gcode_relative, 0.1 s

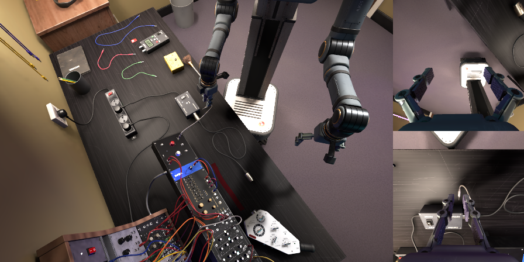R 364 -224 54, 6 -5 -100, 72 69 0, 20. L 532 217 154, 0 0 -100, 0 -100 0, 106. Camera 871 -81 920, -37 -16 -92, -25 97 -7

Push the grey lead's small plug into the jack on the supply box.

T1 G91 G1 X0.4 Y-0.9 Z-4.0 A-0.2 B0.5 C-0.5 S17.4
